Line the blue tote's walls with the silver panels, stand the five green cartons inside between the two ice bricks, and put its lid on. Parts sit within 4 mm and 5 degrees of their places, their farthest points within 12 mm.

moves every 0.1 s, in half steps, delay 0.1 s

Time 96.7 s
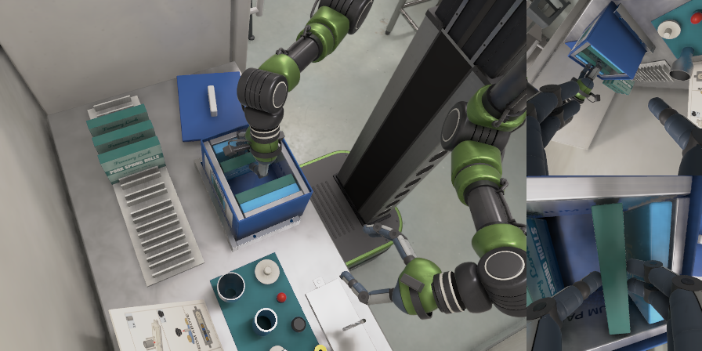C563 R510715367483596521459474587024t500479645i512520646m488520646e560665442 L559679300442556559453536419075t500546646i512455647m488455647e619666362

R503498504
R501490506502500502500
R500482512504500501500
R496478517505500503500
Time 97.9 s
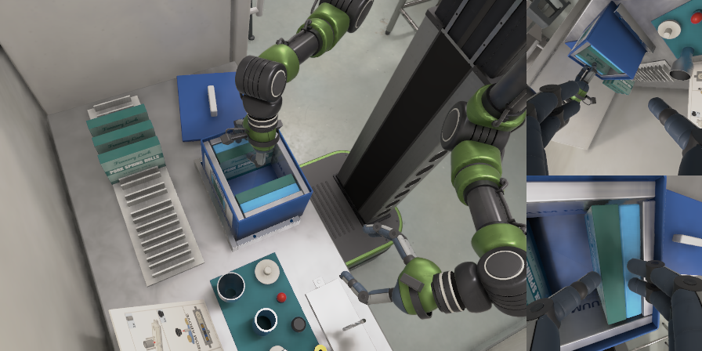C563 R508711372481595524459470586029t500477645i512522646m488522646e561665444 L559679300442556559453536419075t500546646i512455647m488455647e619666362

hold
R500488502
R496472503
R487450506498500500500
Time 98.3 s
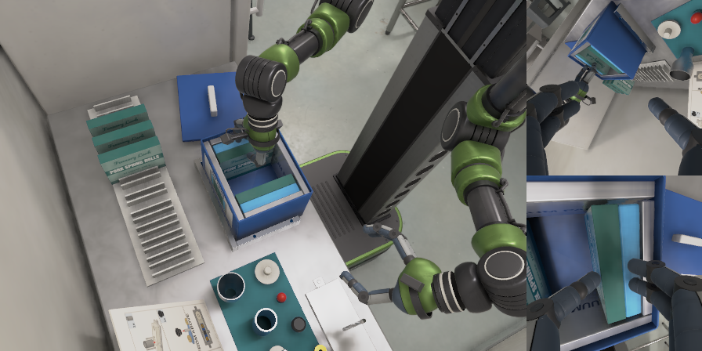C563 R508710372481595524459470586029t500476645i512523646m488523646e561665444 L559679300442556559453536419075t500546646i512455647m488455647e619666362

R475436509496500499500t500498500i500502500m500502500
R450442517494500497500
R424460522494500497500
R399482530491500495500
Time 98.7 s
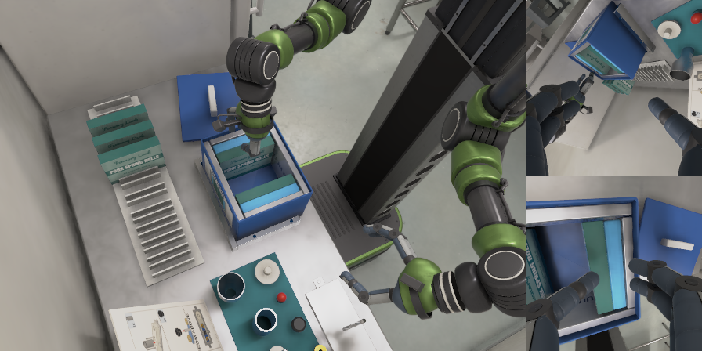C563 R504701373481596522459472587032t500475645i512524646m488524646e559664442 L559679300442556559453536419075t500546646i512455647m488455647e619666362

R382494534489500495500
R372500538487500494500
R370502540487500494500
R370504540487500496500
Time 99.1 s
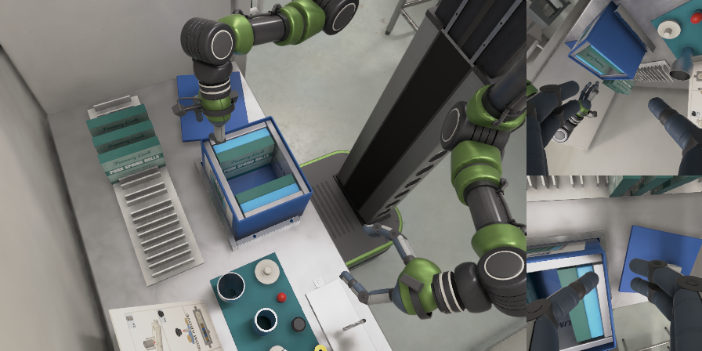C563 R482700379485598516458479588033t500475645i512524646m488525646e550663439 L559679300442556559453536419075t500546646i512455647m488455647e619666362

R372508540487500496500
R372514538487500496500
R372518538487500496500
R372522538487500496500
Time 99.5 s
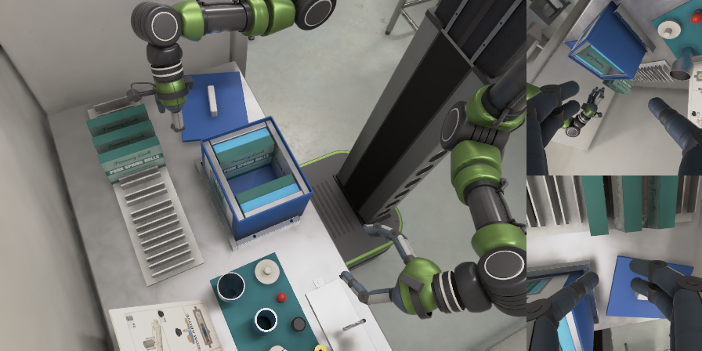C563 R463701384488599509457486589033t500475645i512525646m488525646e536658437 L559679300442556559453536419075t500546646i512455647m488455647e619666362

R374522537487500496500
R380522535487500496500
R389520533487500496500
R411516528490500497500
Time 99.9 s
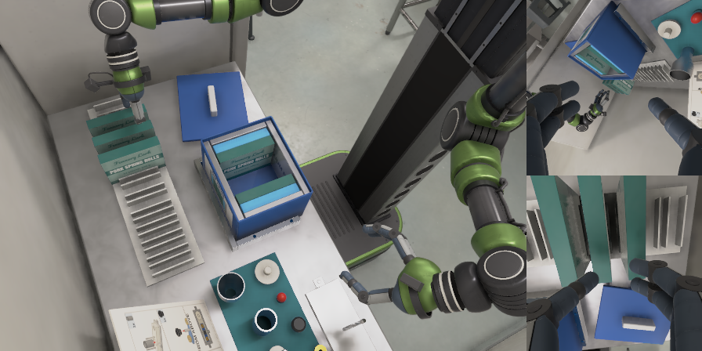C563 R439706390492600501457495590033t500475645i512525646m488525646e519649436 L559679300442556559453536419075t500546646i512455647m488455647e619666362

R436510521
R467504513496500501500
R489500506498500500500
R500498502
